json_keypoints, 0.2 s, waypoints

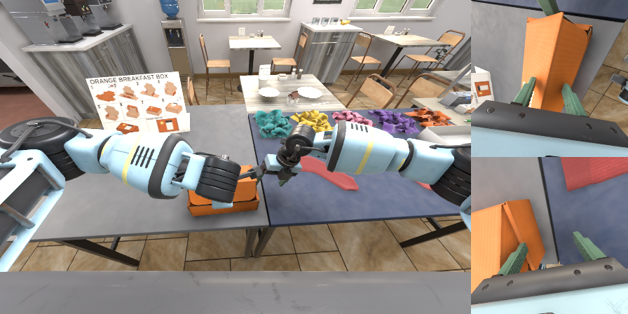R 485 -124 75, -2 26 -97, 10 -96 -26, 91. L 423 39 143, 47 4 -88, -88 -8 -47, 52. Base. Head 0 48. Camera 164 0 566, 67 0 -74, 0 -100 0
{"right": {"points": [486.6, -155.1, 190.8, 479.3, -70.8, 89.4, 490.1, -176.9, 60.6]}, "left": {"points": [366.1, 34.1, 248.9, 390.9, 36.0, 126.0, 454.4, 41.7, 160.3]}, "base": [0.0, 0.0, 0.000], "head": [0.001, 0.837]}

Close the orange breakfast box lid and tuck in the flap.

{"right": {"points": [486.0, -153.7, 186.5, 478.1, -71.4, 83.5, 489.2, -177.8, 56.7]}, "left": {"points": [356.3, 33.1, 237.0, 396.9, 36.2, 119.2, 452.1, 41.3, 157.7]}, "base": [0.0, 0.1, 0.000], "head": [0.003, 0.835]}
